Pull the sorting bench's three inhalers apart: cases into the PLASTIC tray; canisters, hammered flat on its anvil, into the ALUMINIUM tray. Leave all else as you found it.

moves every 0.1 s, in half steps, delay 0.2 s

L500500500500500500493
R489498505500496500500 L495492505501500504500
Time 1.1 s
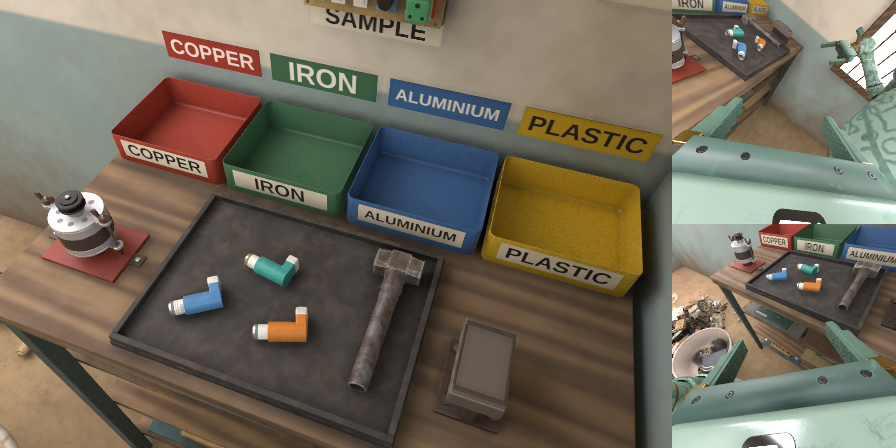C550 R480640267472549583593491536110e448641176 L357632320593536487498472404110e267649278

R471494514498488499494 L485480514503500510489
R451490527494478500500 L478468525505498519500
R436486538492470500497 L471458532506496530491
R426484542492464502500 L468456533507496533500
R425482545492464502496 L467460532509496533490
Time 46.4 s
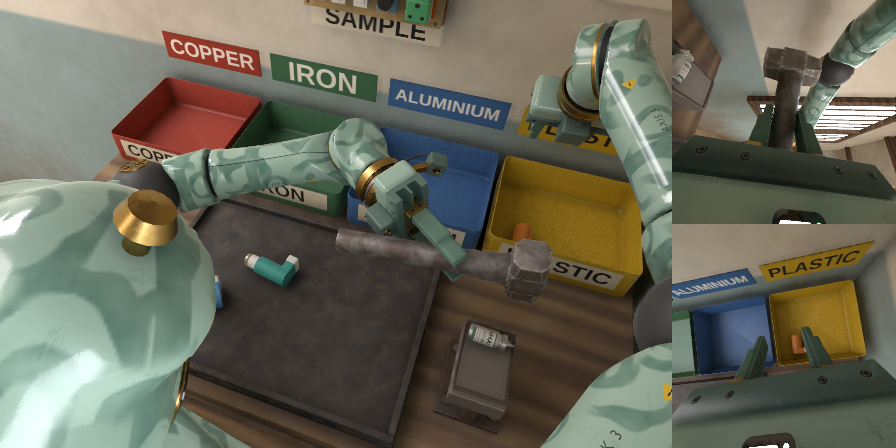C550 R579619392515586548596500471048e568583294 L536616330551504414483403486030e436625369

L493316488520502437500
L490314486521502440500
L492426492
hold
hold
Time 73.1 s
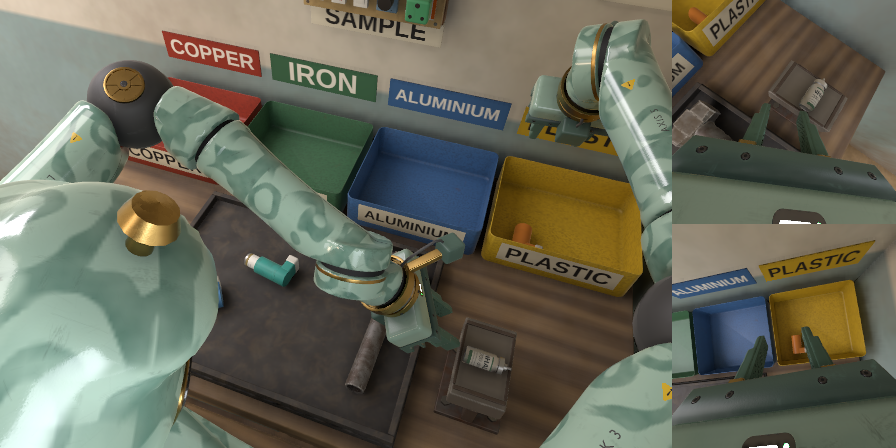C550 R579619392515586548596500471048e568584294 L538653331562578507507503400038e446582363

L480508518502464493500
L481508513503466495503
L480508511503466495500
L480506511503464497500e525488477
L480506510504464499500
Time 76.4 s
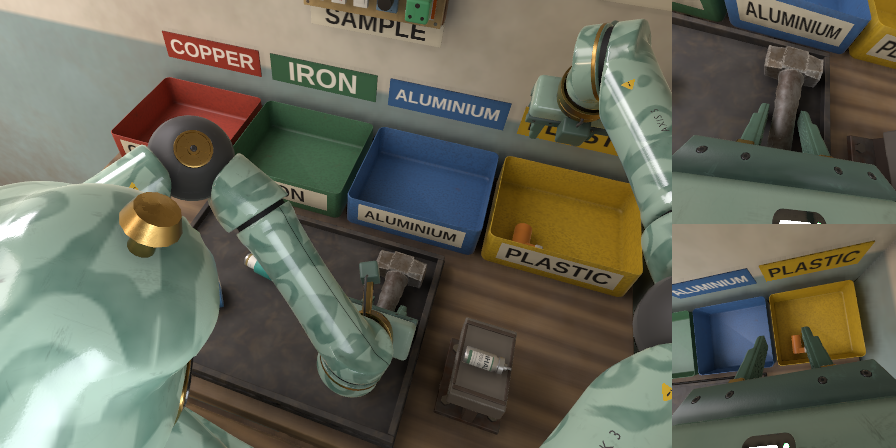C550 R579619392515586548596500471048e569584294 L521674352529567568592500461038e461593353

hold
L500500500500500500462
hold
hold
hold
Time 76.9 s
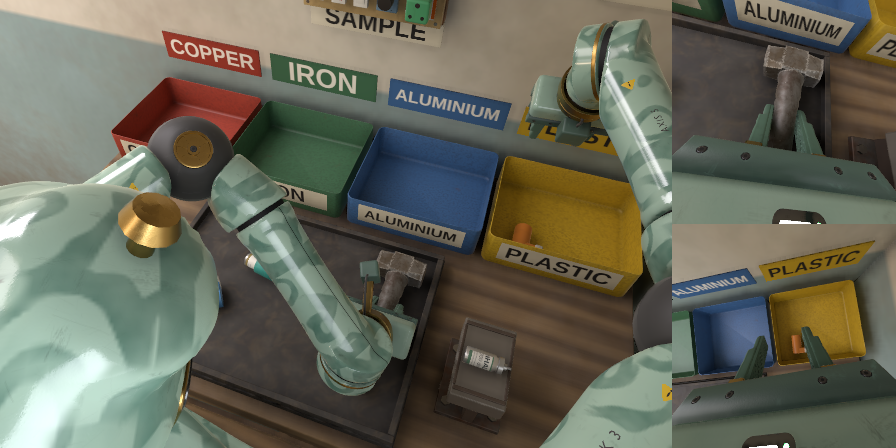C550 R579619392515586548596500471048e569584294 L522674352529567568592500460030e461593353

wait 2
L499478498499500498500
L501454496497504497500
L507432494492512492500
L509422487486522487500
L509432487486526485500
L510450491487528483500e444488538
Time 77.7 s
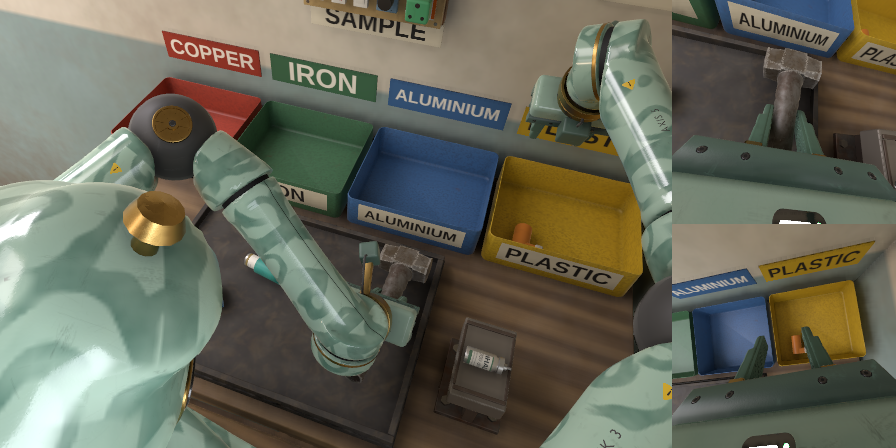C550 R579619392515586548596500471048e569584294 L523665351536571561589494454030e457589356

L512462491487530483500e444502538
L510466491488530485500e445512535
L508468492488530485500e443512534
L509468494488530485500e446516529
L508470490486530487500e447518527
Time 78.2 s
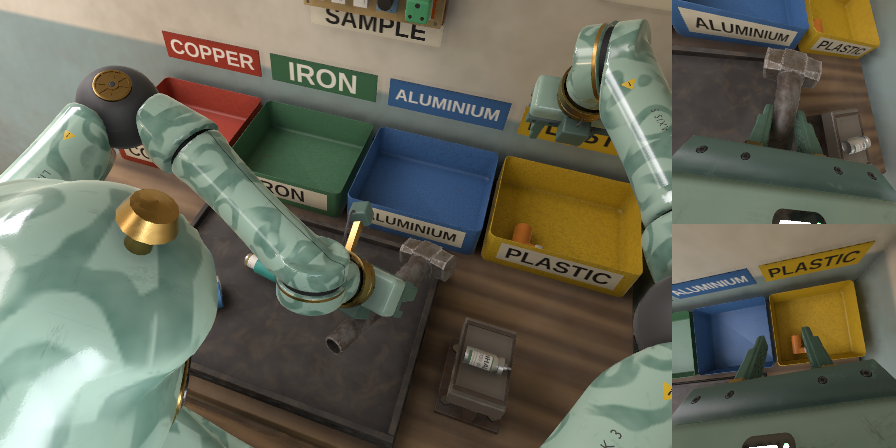C550 R579619392515586548596500471048e568584294 L525655348558574535571475434030e440588368

L505470488485528490500e454516521
L505470486483528490500e457516518
L505468486482528488500e466510511
L504468484480528487500e466510511
L504466484480526487500e472512510
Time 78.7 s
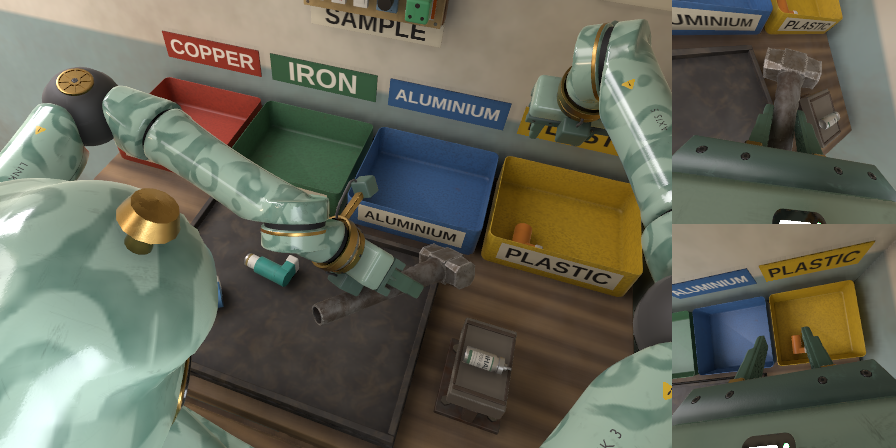C550 R579619392515586548596500471048e568584294 L527649345569572502548457423030e426592375

L502466485478522489500e477516508
L502464483478520489500e483524507
L501464481476522488500e485534506
L501462481476522488500
L501460479474520488500
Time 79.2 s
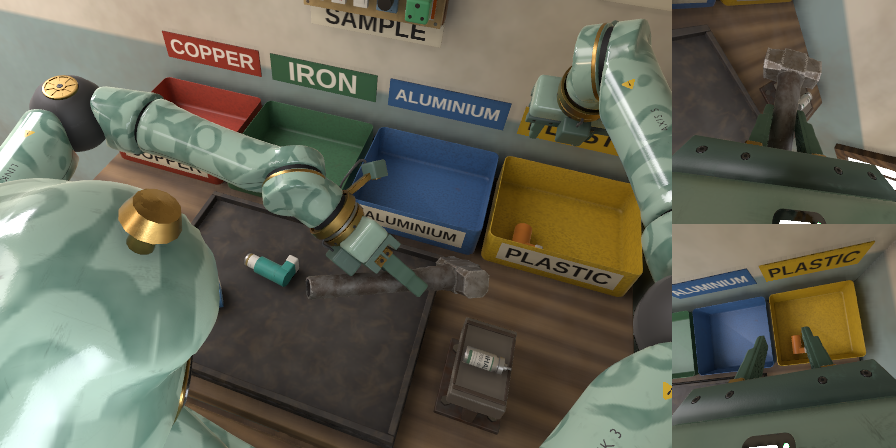C550 R579619392515586548596500471048e568584294 L528642340571564470526437426030e420597377

L502460477472520487500
L502460475470520487500
L503458472470518487500
L505456472470518487500
L505456472470520487500
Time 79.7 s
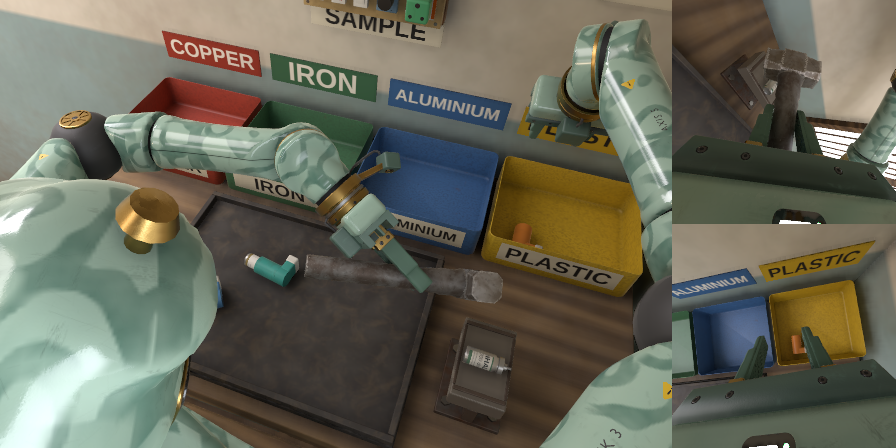C550 R579619392515586548596500471048e568584294 L528633334566546440506418443030e420610377

L507456471470520489500
L511454470470520489500
L514452467470520487500
L515454469470520487500
L512464476477516492500
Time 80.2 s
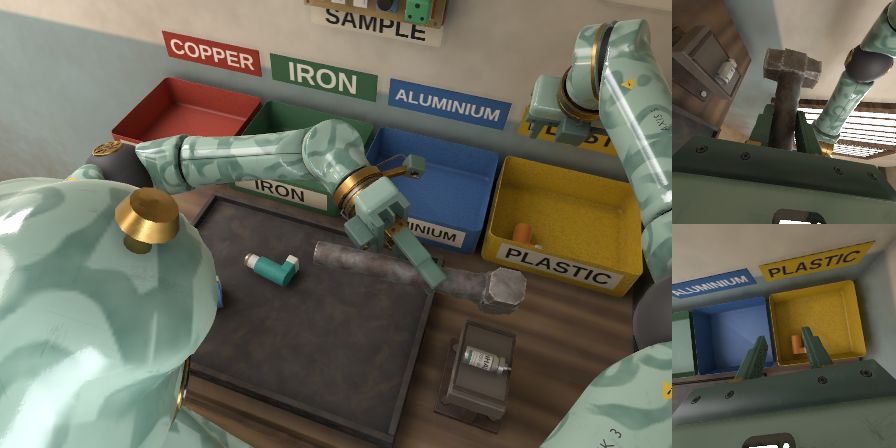C550 R579619392515586548596500471048e568583294 L531622327554521419490406468030e428621374

L506472484483510492500
L502482491490504492500
hold
hold
hold
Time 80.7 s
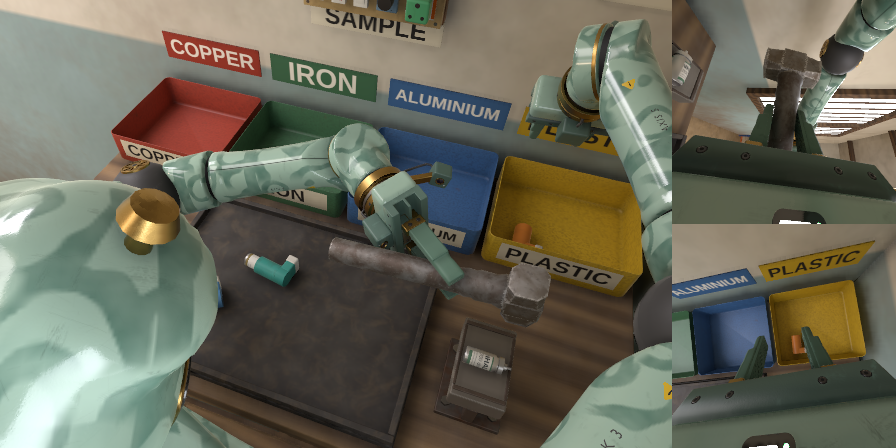C550 R579619392515586548596500471048e568583294 L534615323546505411482403485030e436625369

L496506493495492497500
L497538490489484505500
L501650498478488543500
L501718504470496568500
L499544498493500512500
L498354492523498455500
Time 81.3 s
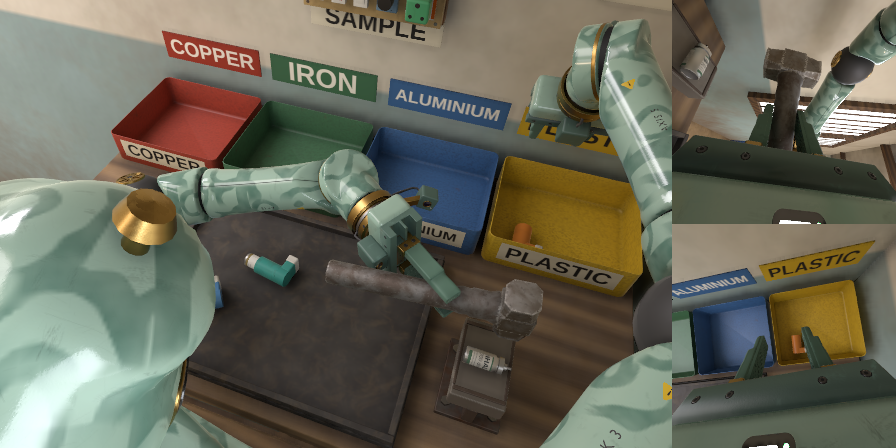C550 R579619392515586548596500471048e568583294 L534630322552506415497400491030e433633368

L499462496509498495500
L499644502486498549500
L501538504497498511500
L498328494522500442500
L493326489524502450500
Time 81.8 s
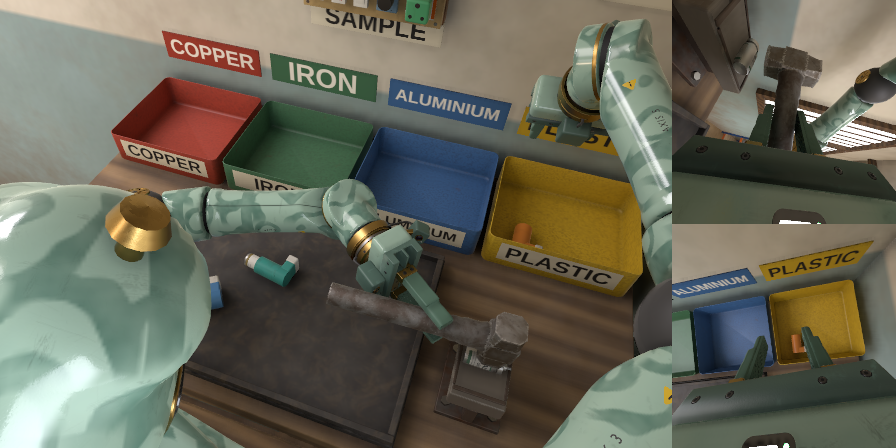C550 R579619392515586548596500471048e568584294 L534642322551508414511401498032e433637366

L489422490511502478500
hold
hold
hold
L497492495497500495500
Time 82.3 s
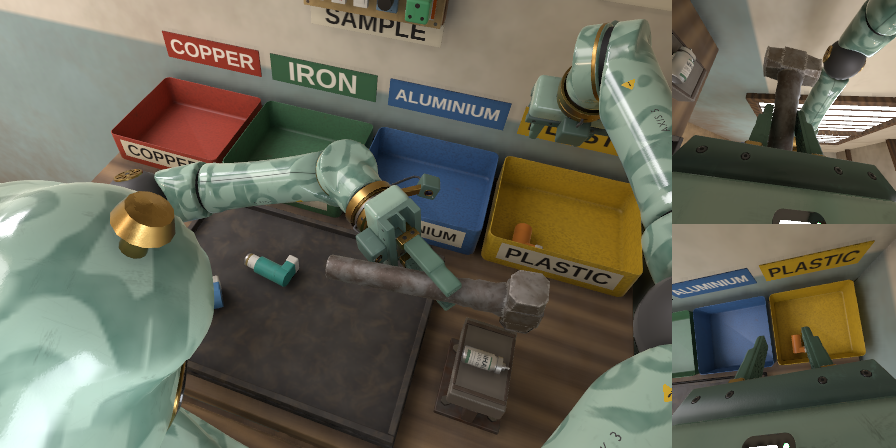C550 R579619392515586548596500471048e568584294 L533618321552504415485402486030e433629370

L498568499488500518500
L499700504475502561500
L497644503482502542500
L495404495509502464500
L497382495517500464500
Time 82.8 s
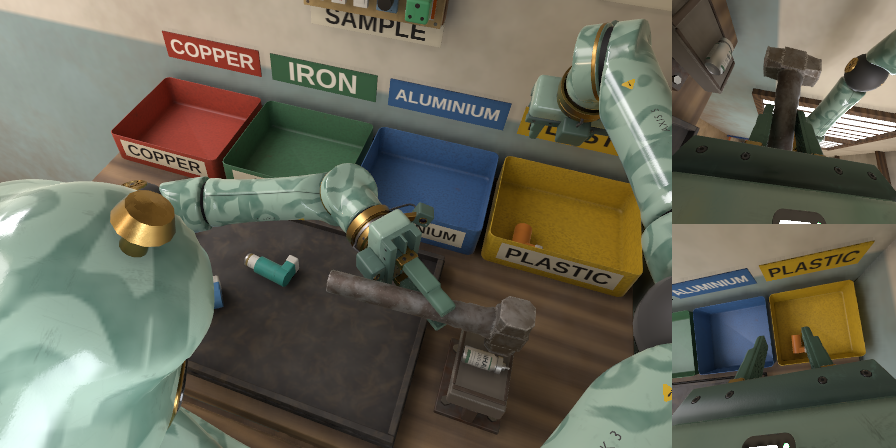C550 R579619392515586548596500471048e568583294 L533638322550508414507400494030e433635367

L497570497492502523500
L501626502483500538500
L500404500508500467500e496472516
L496306493528498441500
L488364485513502455500
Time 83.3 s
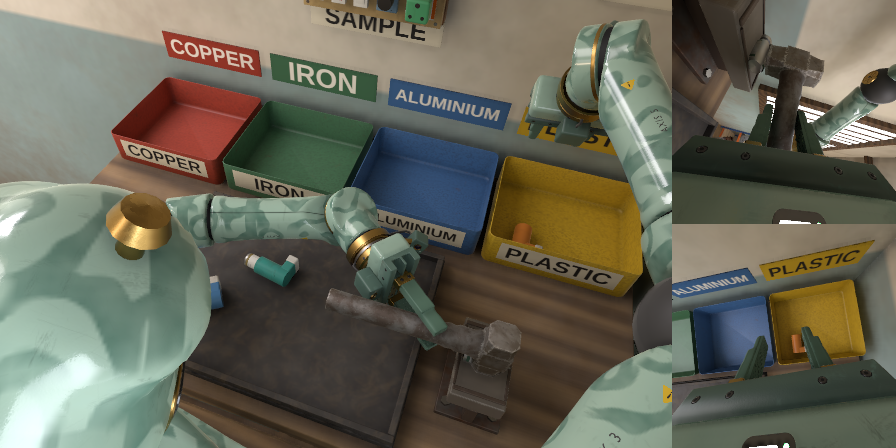C550 R579619392515586548596500471048e568584294 L533642322549504413507400499030e433639365

L492466494
hold
hold
hold
L498490501499504496500
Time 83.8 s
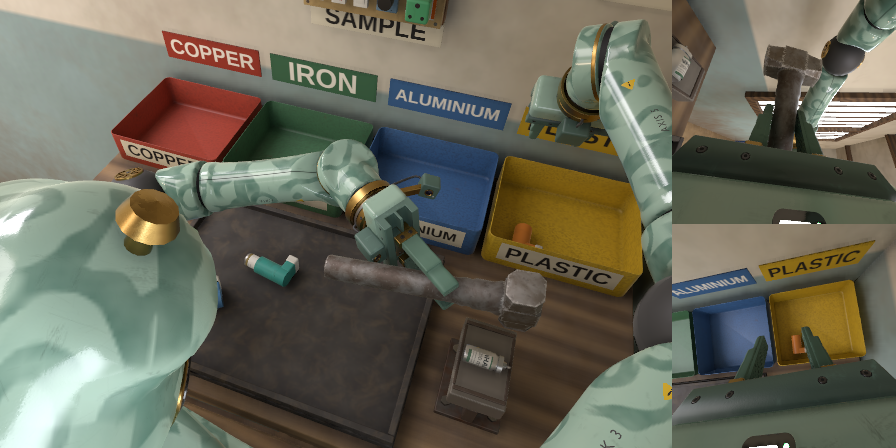C550 R579620393515586548596500471048e568584294 L533618321550503414482403487030e433629370

L501512510495508505500
L507630512483504544500
L506712509475498569500
L500538500492498510500
L494320491516500438500
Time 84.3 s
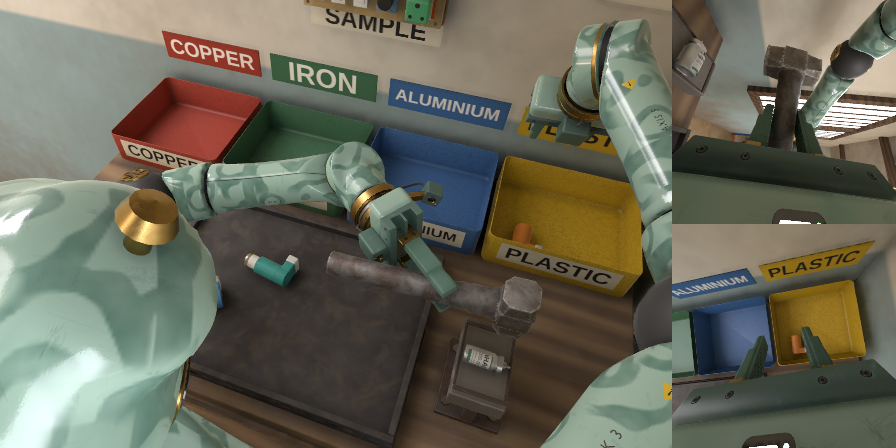C550 R579619392515586548596500471048e568583294 L533629323546506412497400492030e435631368

L491318490519502441500
L492426492
L498490501500500494500
hold
hold
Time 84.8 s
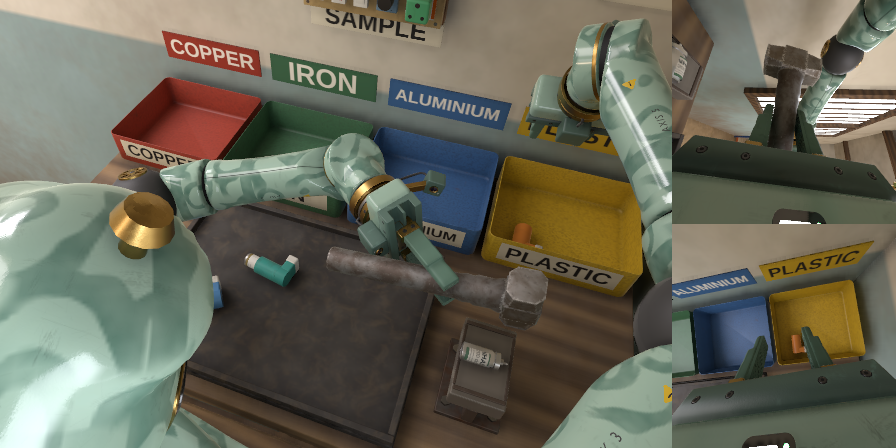C550 R579619392515586548596500471048e568584294 L532617322547503412482402488030e435628369

hold
hold
L499494498497500497500
L498492499
L497490497
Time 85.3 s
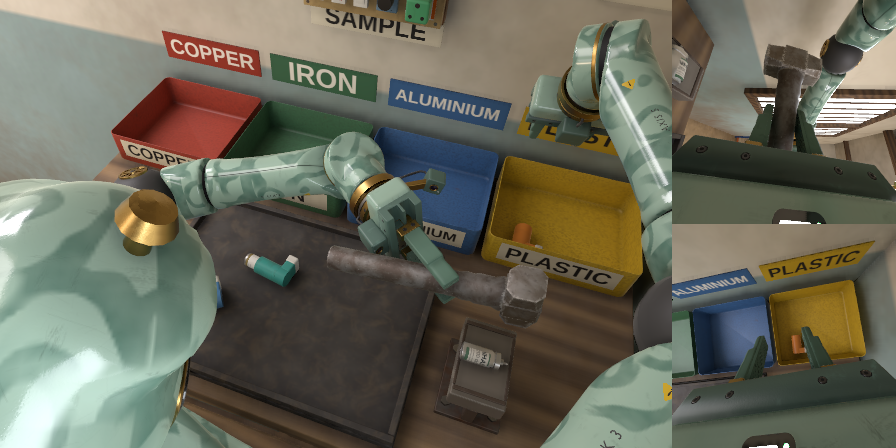C550 R579619392515586548596500471048e568584294 L533617323547503412482402488030e435628369

hold
hold
hold
L496500501497500497500
L493528504495498505500
L498642509483496544500
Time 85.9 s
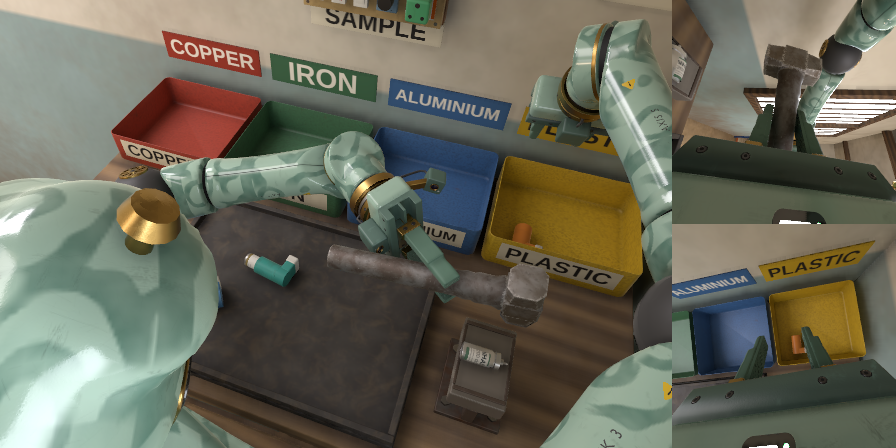C550 R579619392515586548596500471048e568584294 L533616322547502412482402488030e435628369

L502716508475498571500
L500540500493500512500
L498348492517500448500
L498458494508500490500
L498642501486498549500
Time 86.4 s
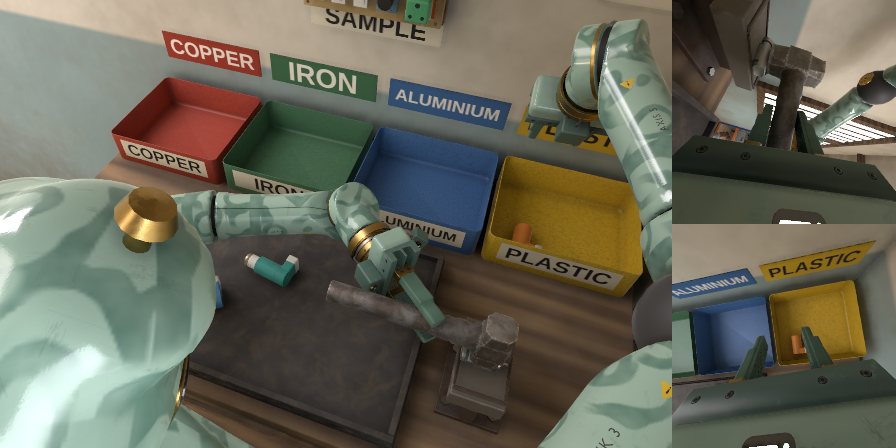C550 R579619393515586548596500471048e568584294 L532640324547504412507400499030e434636366

L499542504495500512500
L497324497517502440500
L493322489520502443500
L489428490508500477500
hold
